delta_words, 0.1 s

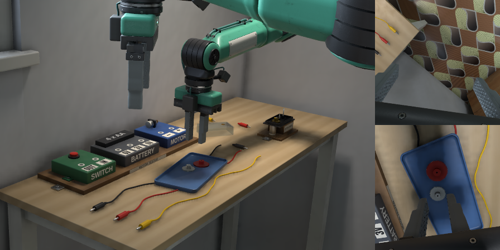R 45 485 1375, 0 100 0, 82 0 -57, 28. L -63 238 880, 0 100 0, -2 0 -100, 110. Base. Camera 572, 2 31 95, 100 -5 0

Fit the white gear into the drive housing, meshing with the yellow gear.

R left 11 down 29 near 14 tipaway 0 L right 0 B500500500
